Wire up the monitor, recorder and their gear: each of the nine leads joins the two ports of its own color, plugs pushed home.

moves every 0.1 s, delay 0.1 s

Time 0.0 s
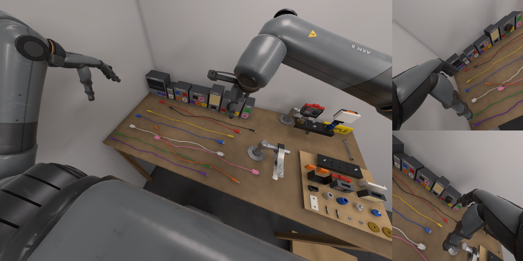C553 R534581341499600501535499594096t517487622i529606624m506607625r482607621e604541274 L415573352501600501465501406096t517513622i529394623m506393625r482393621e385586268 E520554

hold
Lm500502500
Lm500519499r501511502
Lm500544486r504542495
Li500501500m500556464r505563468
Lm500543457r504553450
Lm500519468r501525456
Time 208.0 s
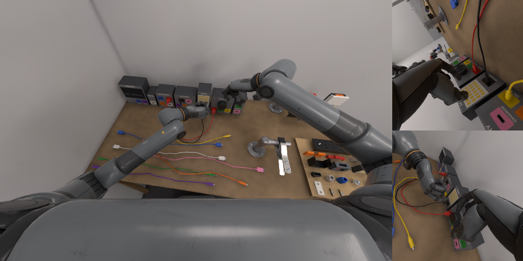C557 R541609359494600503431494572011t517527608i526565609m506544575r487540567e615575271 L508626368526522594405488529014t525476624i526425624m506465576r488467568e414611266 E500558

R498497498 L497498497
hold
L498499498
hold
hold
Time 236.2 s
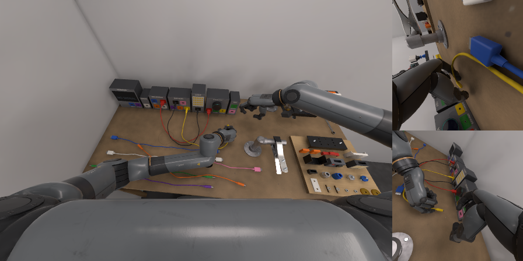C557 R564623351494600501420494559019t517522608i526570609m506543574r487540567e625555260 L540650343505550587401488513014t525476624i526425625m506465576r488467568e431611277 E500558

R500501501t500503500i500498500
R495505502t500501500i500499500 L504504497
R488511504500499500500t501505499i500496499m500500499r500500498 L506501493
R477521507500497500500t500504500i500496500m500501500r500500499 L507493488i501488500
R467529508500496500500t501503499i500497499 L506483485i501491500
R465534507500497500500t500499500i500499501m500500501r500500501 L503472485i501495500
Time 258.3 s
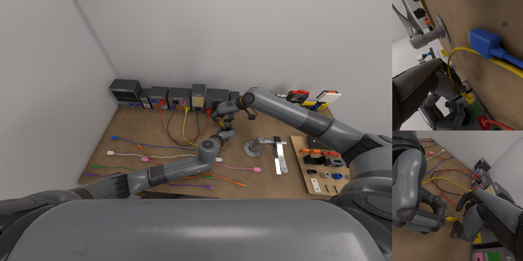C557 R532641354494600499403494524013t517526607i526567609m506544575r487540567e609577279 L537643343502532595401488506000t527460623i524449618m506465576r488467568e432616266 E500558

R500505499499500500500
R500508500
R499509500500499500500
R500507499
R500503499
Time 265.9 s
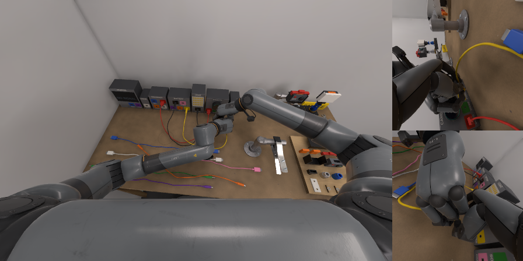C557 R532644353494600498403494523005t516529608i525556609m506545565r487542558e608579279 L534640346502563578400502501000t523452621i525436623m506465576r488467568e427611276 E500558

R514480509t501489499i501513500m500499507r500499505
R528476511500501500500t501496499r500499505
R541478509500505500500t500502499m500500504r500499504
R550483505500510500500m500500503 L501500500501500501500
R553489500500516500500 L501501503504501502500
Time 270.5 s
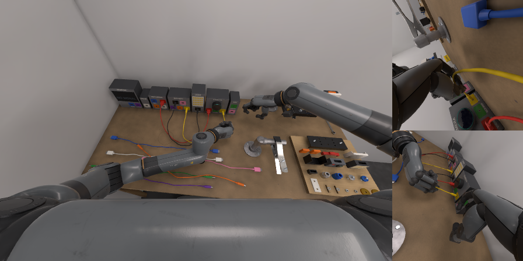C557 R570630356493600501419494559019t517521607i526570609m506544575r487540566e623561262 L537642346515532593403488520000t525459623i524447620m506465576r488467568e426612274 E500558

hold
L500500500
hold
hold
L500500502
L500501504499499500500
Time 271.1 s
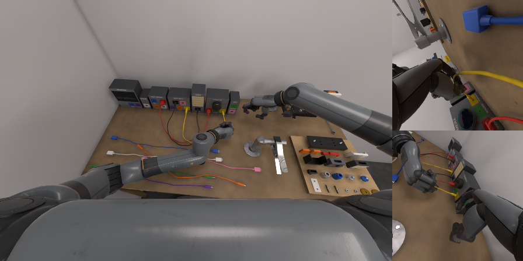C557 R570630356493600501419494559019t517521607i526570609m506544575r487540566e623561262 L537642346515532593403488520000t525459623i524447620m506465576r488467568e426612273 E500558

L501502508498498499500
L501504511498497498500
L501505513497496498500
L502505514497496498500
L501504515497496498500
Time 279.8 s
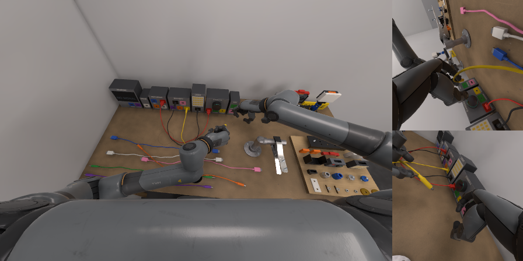C557 R555635353494600502434495575013t517525607i526565609m506544575r487540566e622566262 L521624328506541591400498508014t525476624i526426625m506465576r488467568e411611261 E500558

R482517496501508500500i500501500 L444493505504498498500
R487519497501506500500 L444495505504498498500
R492519498500504500500 L443498505504499498500
R495519499 L445500505504499498500
R498515500 L454502504504499499500
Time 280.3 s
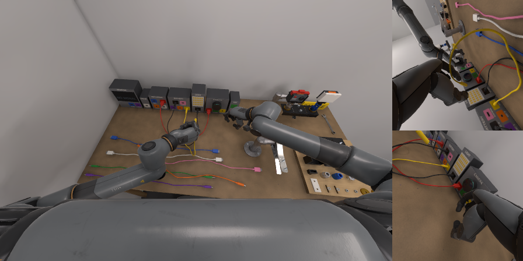C557 R546645351494600503445494583012t517527607i526566609m506544575r487540566e617579261 L490620331506535594400501506014t525476624i526426625m506465576r488467568e388597243 E500558

R500511500 L464502503
R501507500 L478501502502498500500
L491501502
R501501500 L497501501
L499500501500500500500
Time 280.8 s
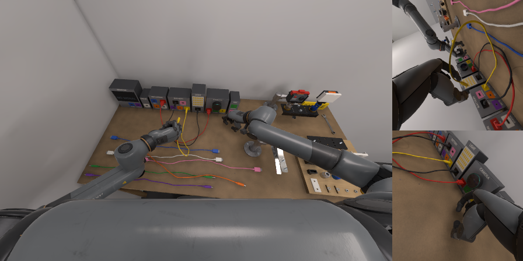C557 R546650352494600503445494583012t517527607i526566609m506544575r487540566e616582261 L473621332504531595400502504014t525476624i526426625m506465576r488467568e386593227 E500558

R500500500
hold
hold
hold
hold
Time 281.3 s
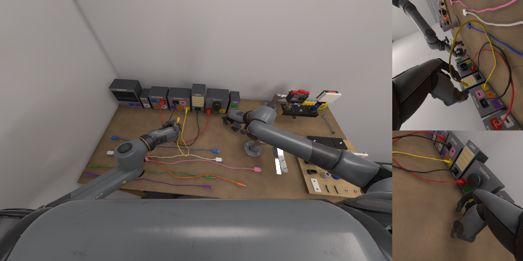C557 R546650351494600503445494583012t517527607i526566609m506544575r487540566e616582261 L473621333504531595400502504014t525476624i526426625m506465576r488467568e385593227 E500558

hold
R500496500
R500494500
R500498500501500500500
R500504500
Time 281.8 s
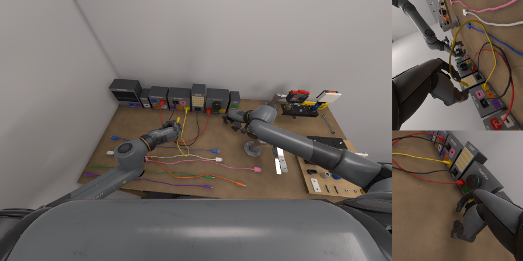C557 R546649351494600503445494583012t517527607i526566609m506544575r487540566e616582261 L473621333504531595400502504014t525476624i526426625m506465576r488467568e385593227 E500558

R500505500
R500503500
hold
hold
hold
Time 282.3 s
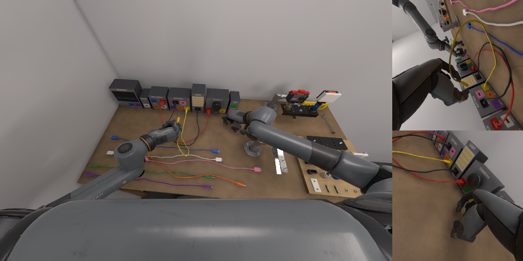C557 R546650352494600504445494583012t517527607i526566609m506544575r487540566e616583260 L473621333504531595400502504014t525476624i526426625m506465576r488467568e385593227 E500558

R498493500499499500500t500499500i500501500
R496484501497498500500
R491470502495495501500
R485459502493493502500
R473458502491491502500
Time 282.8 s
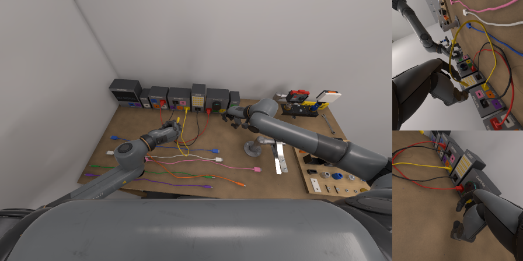C557 R543641352493600498441497580013t517526607i526567609m506544575r487540566e617578264 L473621333504531595400502504014t525476624i526426625m506465576r488467568e385593227 E500558

R461463502490490502500
R451473501490490502500 L500500500
R446481500490490502500
R444485500491490502500
R444486500491491502500
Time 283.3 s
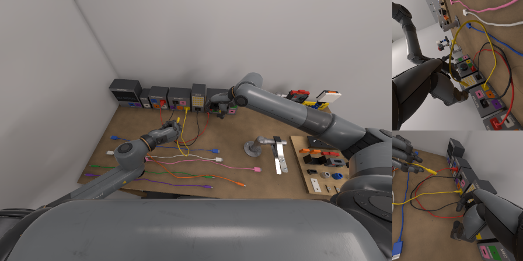C557 R518625352491597478427508567013t517526607i526567609m506544575r487540566e608575282 L473621332504531595400502504014t525476624i526426625m506465576r488467568e385593227 E500558

R445486500491491502500e461500536
R444487500491491502500
R445489499492491502500
R448493498493492502500
R461503495495495502500
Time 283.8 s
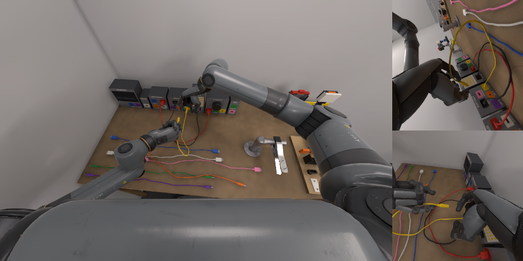C557 R488618350494592461416516551013t517526607i526567609m506544575r487540566e585576301 L473621332504531595400502504014t525476624i526426625m506465576r488467568e386593227 E500558

R476513491497498501500
R489512493499499501500
R497506497
R500502499
hold
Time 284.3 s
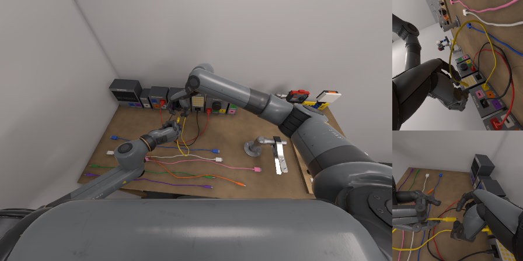C557 R478622348494590457413517547013t517526607i526567609m506544575r487540566e575578305 L473621333504531595400502504014t525476624i526426625m506465576r488467568e385593227 E500558

R500500500
hold
R500500500
R500501499501500500500
R499503498
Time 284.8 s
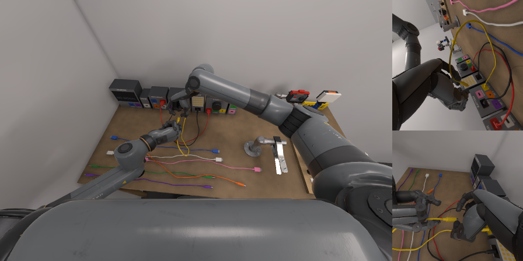C557 R478622348494590457413517547013t517526607i526567609m506544575r487540566e575578304 L473621333504531595400502504014t525476624i526426625m506465576r488467568e386593227 E500558

R499505496
R500507495
R501508495
R500507496
R500504498501500500500
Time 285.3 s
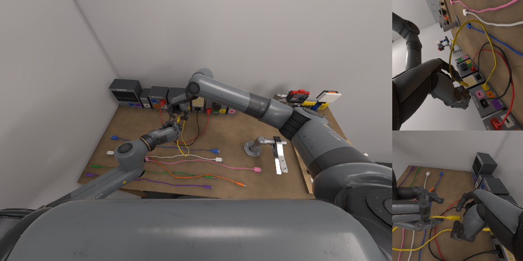C557 R478626345494590458413516547013t517526607i526567609m506544575r487540566e576580303 L473621333504531595400502504014t525476624i526426625m506465576r488467568e386593227 E500558

hold
R500500500
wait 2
Rt500505500i499495500
R500500500
hold
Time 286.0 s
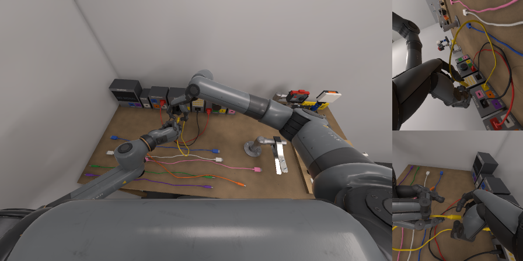C557 R478626345494591458413516547010t517528607i526564609m506544575r487540566e576580303 L473621332504531595400502504014t525476624i526426625m506465576r488467568e386593227 E500558

Ri499495500
Rt500501500i499495500
Rt500501500i499495500
Rt500502500i499495500
Rt500503500i500495500
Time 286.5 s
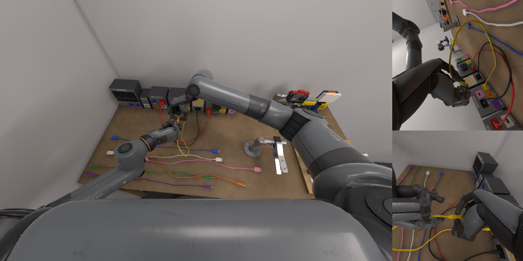C557 R478627345494591458413516547002t517532607i525557609m506544575r487540566e576580303 L473621333504531595400502504014t525476624i526426625m506465576r488467568e386593227 E500558

Rt500504500i500495500
Rt500501499i500499499m500500499
Rt501503498i500497497m500500497r500501498
Rr500500497
Rt501505499i500495498m500500497
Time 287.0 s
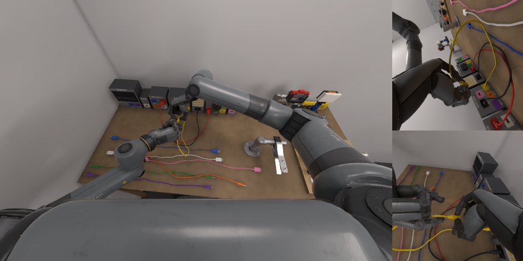C557 R478627345494591458413516547000t517533607i525554609m506544574r487540565e576580303 L473621333504531595400502504014t525476624i526426625m506465576r488467568e386593227 E500558

Rm500500497r500500497
Rm500500497r500500497
Rm500500497
Rm500500497r500500497
hold
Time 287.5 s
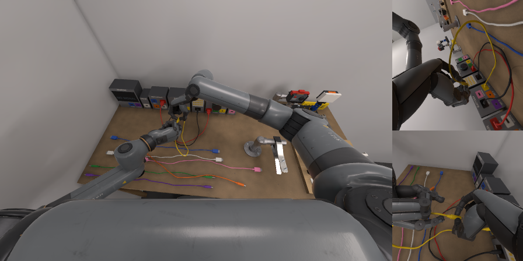C557 R478627345494591458413516547000t517533608i525554610m506544569r487540561e576580303 L473621333504531595400502504014t525476624i526426625m506465576r488467568e386593227 E500558

Ri500495497m500500497r500501498
hold
hold
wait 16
R500499500505499500500t501506497i500493495m500501500r500501500 L502500500500501500500
R501499500511499500500t501510495i499489492 L505501500
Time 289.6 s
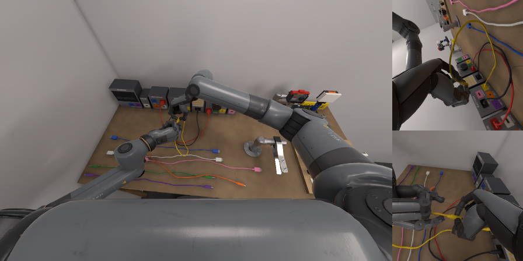C557 R478627345494591458413516547000t517533608i525554610m506544566r487541559e576580303 L473621333504531595400502504014t525476624i526426625m506465576r488467568e386593227 E500558

R506499500513499501500t502511495m500501499r500501499 L510503500500502500500
R512500501514498501500t502512495i499488492m500500498 L517503500
R522502502515498501500m500500498r500501498e527499487 L527504501500502500500
R532503502515499501500 L537506503
R543505503512499501500 L546507504500501500500
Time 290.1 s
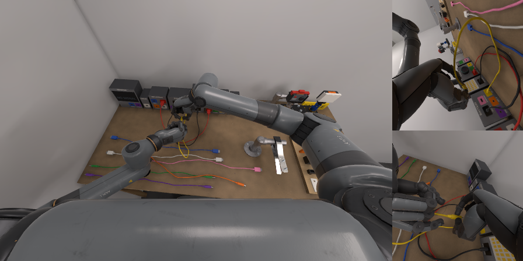C557 R483627347494598482412503547000t516535607i525554609m506545564r486542557e585581299 L481622333508531595400502507014t525476624i526426625m506465576r488467568e388596233 E500558

R550506503508499501500 L552508503
R551507503 L552508503499501500500
R550507503501500500500 L551507503
R550506504 L550507503
R551507504 L550507503
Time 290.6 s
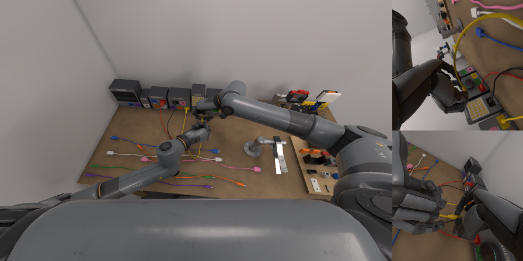C557 R509630349493600496412496547000t516535607i525554609m506545564r486543556e604577285 L508626335509531595400502509014t525476624i526426625m506465576r488467568e403609250 E500558

R551507504 L551507503
R551507504 L550506503
R545506503 L544505503
R536505502 L536505502
R525503502 L525504501
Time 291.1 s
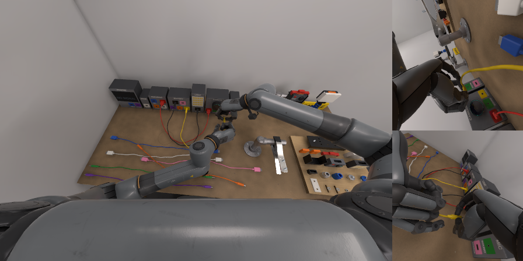C557 R536634351493600496412496546000t516535607i525554609m506545564r486543556e615570274 L535629336509531595400502509014t525476624i526426625m506465576r488467568e426618259 E500558

R515501501e504493497 L514502501
L506501501
R501500500 L501500500
R500500500
hold
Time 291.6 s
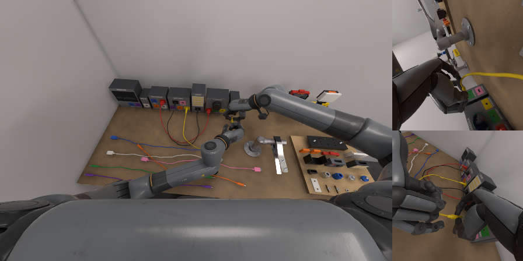C557 R544634351493600496412496546000t516535607i525554609m506545564r486543556e618567272 L544630337509531595400502509014t525476624i526426625m506465576r488467568e434619260 E500558

hold
hold
L501500503501499500500
L502500507502499500500
L503501511502499500500
L502501513502499500500
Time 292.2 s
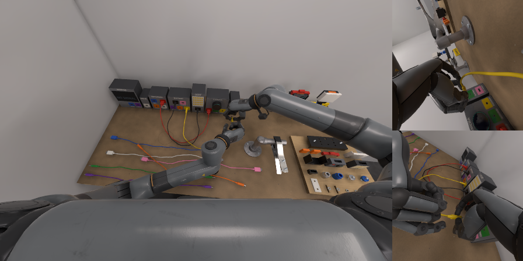C557 R544634351493600495412496546000t516535607i525554609m506545564r486543556e618567272 L544630338508530595400502508014t525476624i526426625m506465576r488467568e435619261 E500558

L501501509
L501500504
hold
hold
Rt504511495i499487491
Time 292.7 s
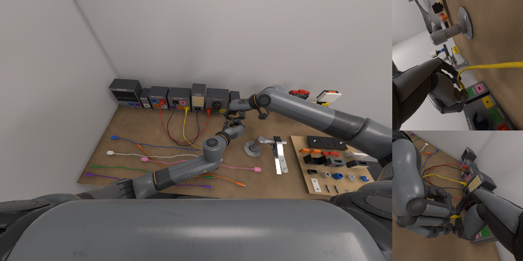C557 R544634351493600495412496546000t516535607i525554609m506545564r486543556e618567272 L545631342508528596400502507014t525476624i526426625m506465576r488467568e437618262 E500558

hold
L499501501
L499502501
hold
hold
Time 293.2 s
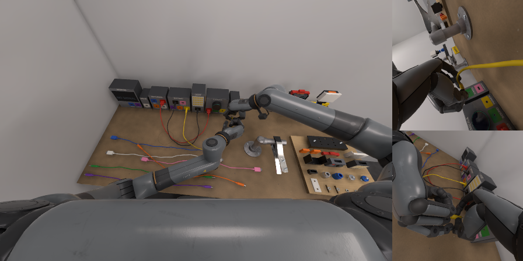C557 R544634351493600495412496546000t516535607i525554609m506545564r486543556e618567272 L544631342508528596400502507014t525476624i526426625m506465576r488467568e437619262 E500558

hold
L499501500
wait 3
Lt499490501i499505501
Lt499489500i499510498
Lt500488499i499510498
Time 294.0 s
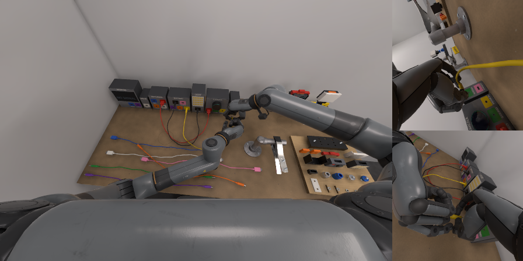C557 R544634351493600495412496546000t516535607i525554609m506545564r486543556e617567272 L544632342508528596400502507012t524474624i526426625m506465576r488467568e437619261 E500558

Lt501489498i499510497
Li499510497
Li499510497
Li499510497
Lt501495499i499510496
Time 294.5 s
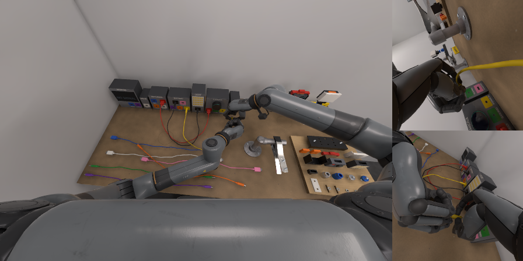C557 R544634351493600495412496547000t517535607i525554609m506545564r486543556e617567272 L544632342508528596400502508000t524461623i525440622m506465576r488467568e437619261 E500558

Lt501493498i499510496
Lt501491497
Lt502489496
Lt502487496
Lt501502499i500495500
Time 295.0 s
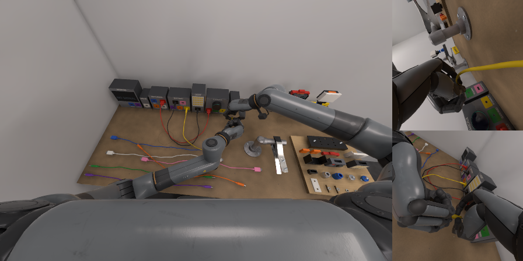C557 R544634351493600495412496547000t517535607i525554609m506545564r486543556e617567272 L544632342508528596400502507000t525460623i525442622m506465576r488467568e437619261 E500558

Lt503507499
Lt504506498i500495499
Lt502510500i501495500
Lt498513501i500495499
Lt497510502i501493501
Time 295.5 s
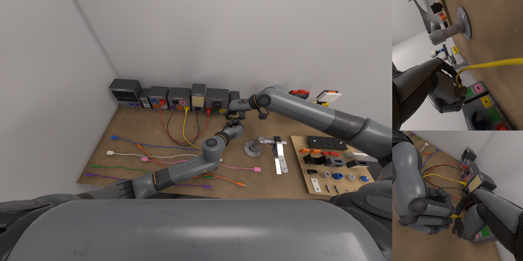C557 R544634351493600495412496546000t517535607i525554609m506545564r486543556e617567272 L544632343508528596400502507000t528466622i525436621m506465576r488467568e437619261 E500558

Rt503510496 Lt497506501i501491502
Lt498501501i500496502
Li500498501
Li500500501
hold
Li500499501
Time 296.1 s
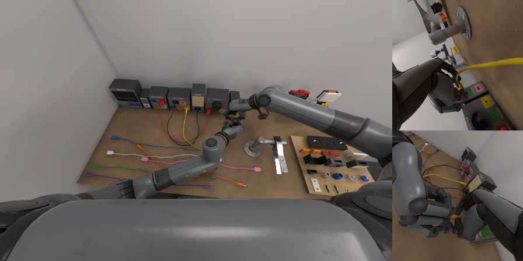C557 R544634351493600495412496546000t517534607i525554609m506545564r486543556e617567272 L544632342508528596400502507013t525476624i526427624m506465576r488467568e437619261 E500558

Li500499501
hold
L500499499
L499498498
L499498498
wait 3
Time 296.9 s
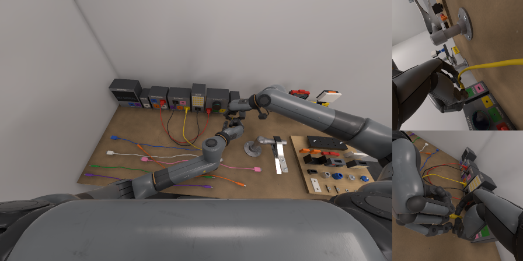C557 R544634351493600495412496546000t517534607i525554609m506545564r486543556e618567272 L544631342508528596400502507013t525475624i526426625m506465576r488467568e437619261 E500558

Lt500489500i500505501
Lt500488500i499510498
Lt500487499i499510498
Lt500490499i499510498
Lt500494499i499510497
Li499510496
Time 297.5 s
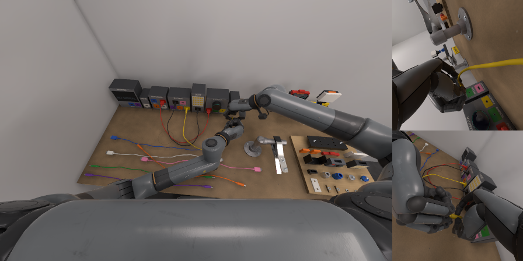C557 R544634351493600495412496546000t517534607i525554609m506545564r486543556e617567272 L544631342508528596400502507000t525462624i525437623m506465576r488467568e437619261 E500558

Li499510496
Lt501496498i499510496
Lt501494497i499509496
Lt501493497i499509496
Lt501490496
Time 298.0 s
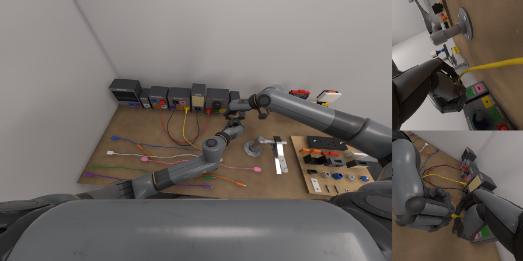C557 R544634351493600495412496547000t518534607i525554609m506545564r486543556e617567272 L544631342508528596400502507000t525461623i524443621m506465576r488467568e437619261 E500558

Lt501488496
Lt502502499i501495500
Lt503507499
Lt505507498i501495499
Lt502511500i501495500
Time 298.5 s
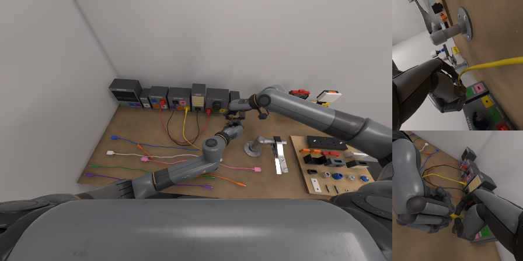C557 R544634351493600495412496547000t518534607i525554609m506545564r486543556e617567272 L544631342508528596400502507000t527464622i525439621m506465576r488467568e437619261 E500558

Lt498509501i500494500
Lt497507502i501490502
Lt497504502i501493502
Li500497502
Li500499501
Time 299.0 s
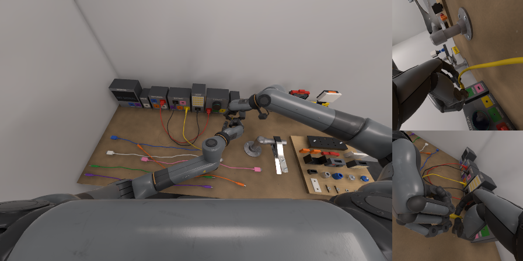C557 R544634351493600495412496546000t518534607i525553609m506545564r486543556e617567272 L544631342508528596400502507012t525475624i526428622m506465576r488467568e437619261 E500558

Li500499501
hold
Li500499501
Li500499501
Li500498501
L499501500i500499501
L499502501
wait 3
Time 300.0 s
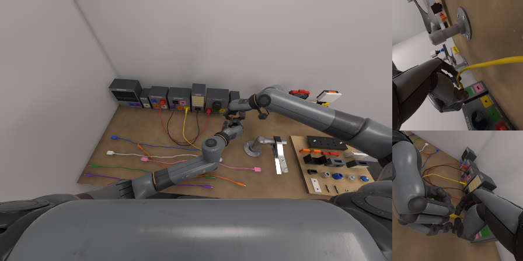C557 R544634351493600495412496546000t518534607i525553609m506545564r486543556e617567272 L544632342508528596400502507013t525476624i526426625m506465576r488467568e437619261 E500558

L500500500
Ri499487490 L499501500
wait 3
Lt499488500i500505501
Li499510498
Lt500487499i499510498
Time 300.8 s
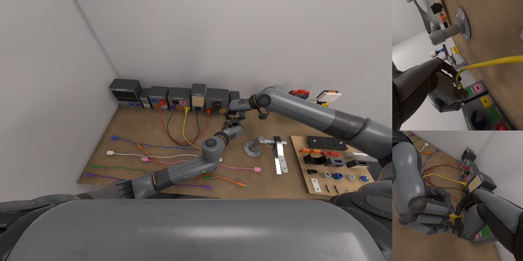C557 R544634351493600495412496546000t518534607i525553609m506545564r486543556e617567272 L544632342508528596400502507007t525471624i526428625m506465576r488467568e437619261 E500558

Lt500491499i499510498
Li499510497
Lt500497499i499510497
Li499509497
Rt501510497 Lt501497499
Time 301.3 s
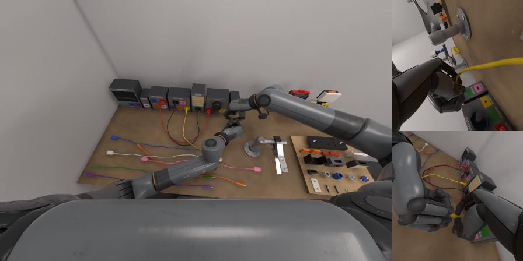C557 R544634351493600495412496547000t518534607i525554609m506545564r486543556e617567272 L544632342508528596400502508000t524460623i525440622m506465576r488467568e437619261 E500558

Lt501496498
Lt502494498
Lt502493497
hold
Lt500493498
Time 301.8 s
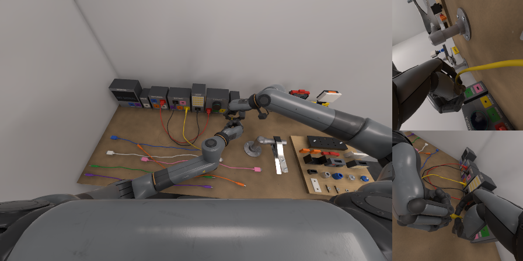C557 R544634351493600495412496547000t517535608i525554609m506545564r486543556e617567272 L544632342508528596400502508000t526459622i525441622m506465576r488467568e437619261 E500558

hold
hold
hold
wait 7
Rt501504499i500493496
R500499500t500499500i500500501 L499498501
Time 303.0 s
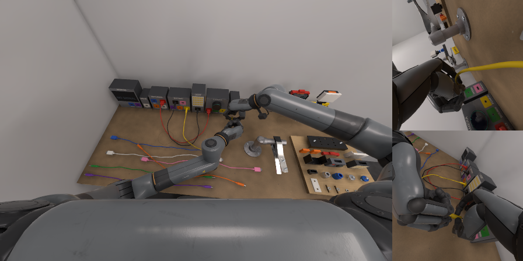C557 R544634351493600495412496547000t517535608i525554609m506545564r486543556e617567272 L544632342508528596400502508000t525458623i525440623m506465576r488467568e437619261 E500558

Ri500501500
R500499499t500498500i500502500 L500498500
R500499499t500498500i500502499
R500498500t500496500i500503499 L500498500
R501493502t500491500i501512499m500499505r500498504
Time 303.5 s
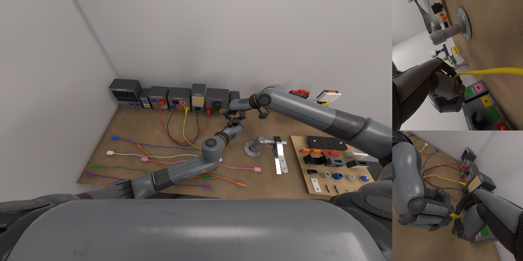C557 R544634351493600495412496547002t517532608i525557610m506545564r486543556e618567272 L544631342508528596400502507000t525458623i525440623m506465576r488467568e437619261 E500558

R504486504t500488500i502518498m500500506r500499505
R516479505t500492500i501513499m500500506r500499505
R530477504t500497500i500505500m500500506r500499506 Lt500503501
R541486504501503500500i500499501m500500505
R529496502501504500500m500500504r500499504
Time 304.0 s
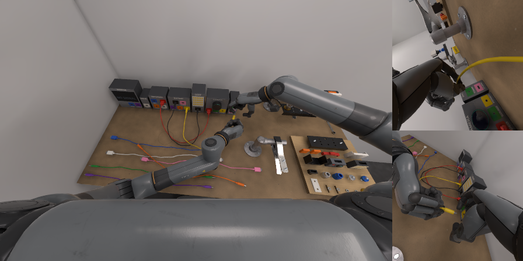C557 R554625353493600496412496547020t517522608i526572608m506544572r487541564e620562270 L544631342508528596400502507000t525457623i524444622m506465576r488467568e437618261 E500558

R510500501m500500502
hold
hold
hold
R500500499
